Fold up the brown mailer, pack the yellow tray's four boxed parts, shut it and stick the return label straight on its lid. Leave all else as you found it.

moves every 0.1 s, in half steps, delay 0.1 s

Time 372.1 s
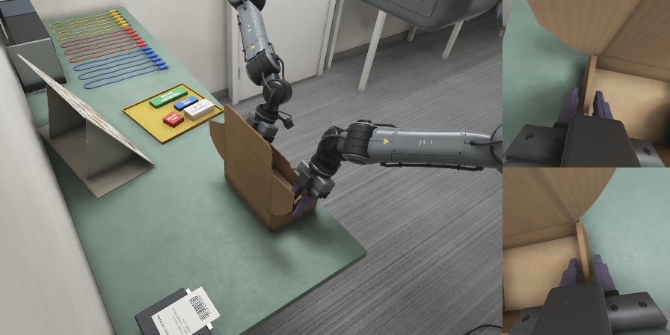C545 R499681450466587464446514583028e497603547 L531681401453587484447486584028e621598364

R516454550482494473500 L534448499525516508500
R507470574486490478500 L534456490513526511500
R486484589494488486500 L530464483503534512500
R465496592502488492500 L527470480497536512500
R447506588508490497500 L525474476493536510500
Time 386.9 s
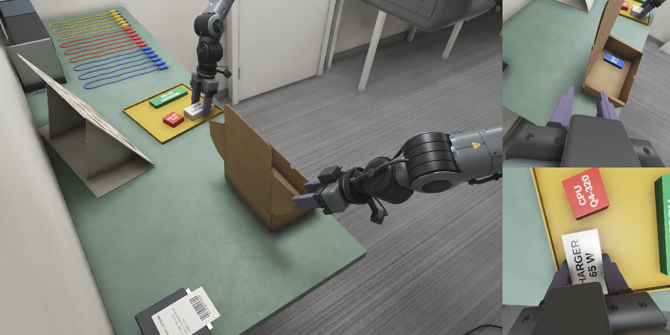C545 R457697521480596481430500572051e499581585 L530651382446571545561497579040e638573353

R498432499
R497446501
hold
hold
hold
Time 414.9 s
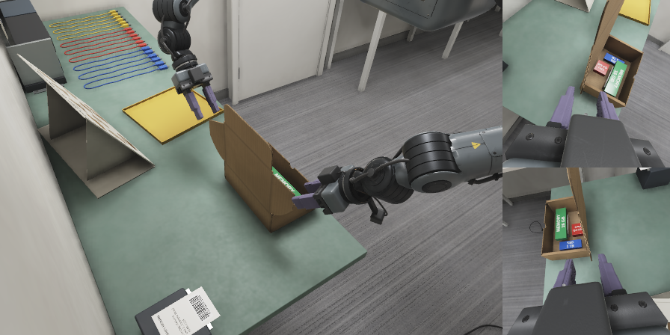C545 R474653452545571445421502438041e483576549 L529652382446571545561497579040e636573353

R508532470501484498500 L470532521499508502500
R506530474500486500500 L473530520499506502500
R507518486500492500500 L485520513
R504506497
hold
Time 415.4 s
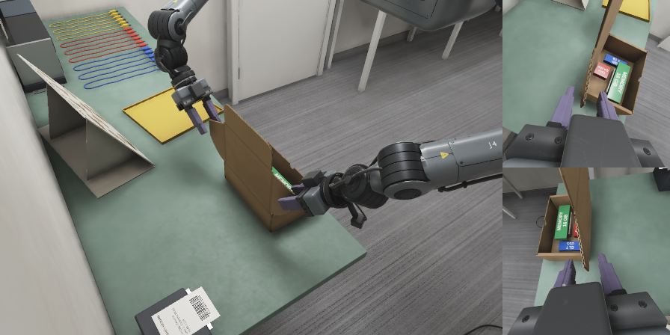C545 R475659447551570450428503431041e482578537 L523659386447571547565497576040e629578354

R500500500500500500460 L498498499500500500460
hold
hold
hold
hold
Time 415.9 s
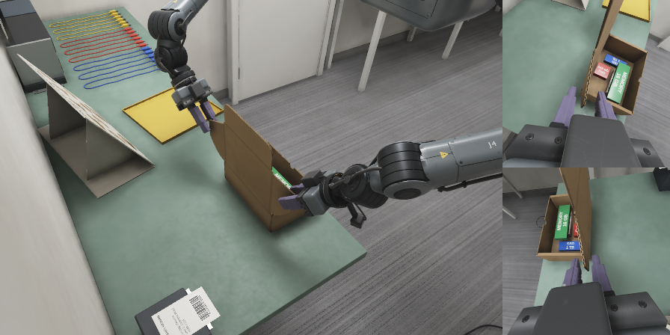C545 R475659447551570450428503431007e482578537 L523658386447571547565497576021e629578354

hold
hold
hold
R502502501499502502500 L502502501497498501500
R511504505495512506500 L509504509494490508500
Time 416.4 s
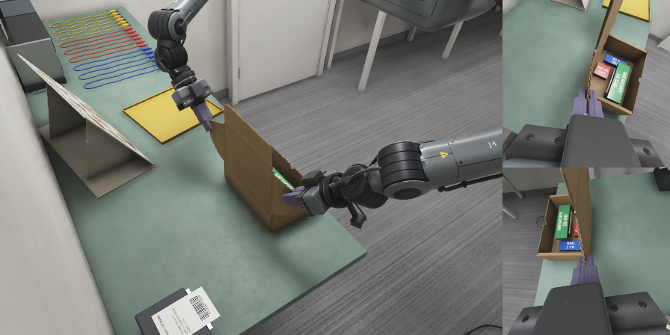C545 R475659447550571450428502431002e483578538 L523658386447571546564498577006e629578354

R522506510490526511500 L518508518491480518500
R528508516487534514500 L525510526490476522500
R530510517485534513500 L526512524490476522500
R528510516486534511500 L523512522491474518500
R527510513487534509500e533512574 L519512520494472517500
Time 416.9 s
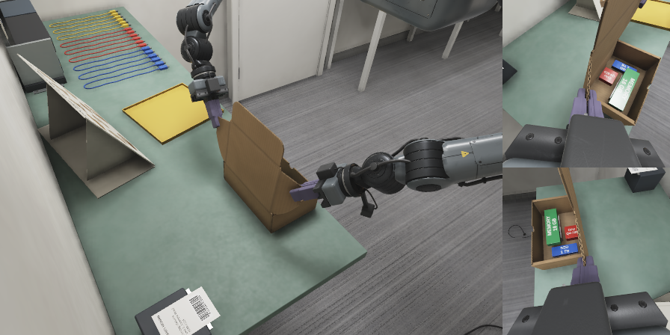C545 R481659451524569431412485455002e490585565 L528660391426562526544516588006e644580356

R526510510488534507500 L516514521498470514500
R523508507489534504500 L512514521501468512500
R522508504489536499500 L510514520501468512500
R521506501489536499500 L508514520501468512500
R522508500490536497500 L507512521505466509500
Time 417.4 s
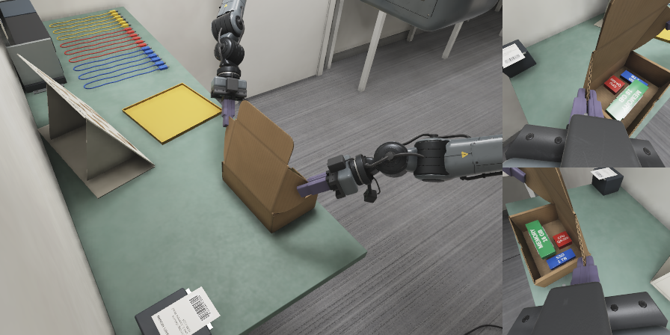C545 R488661453492559420403477492002e498589578 L531661396414551499510520597006e649589361

R521508499490534497500 L506512520507466508500
R522508500490534497500 L502510519507468508500e484552528
R522506500490536497500 L502510519508468506500
R521506499490536497500 L500508518508468506500
R518506500488534497500 L499508520508468506500
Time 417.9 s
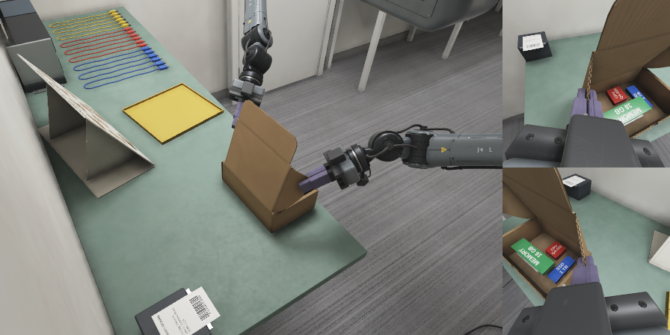C545 R493663454466551421406480528002e506598580 L532663400414545475478512597006e646603369

R517504497488534497500 L498508519508466506500
R517502493488536497500 L498508519508466506500
R515502492489536495500e537558465 L496506518508466506500
R515504492489536495500e538556458 L496506518510468507500
R513502491489536495500e545560453 L496506518510468507500
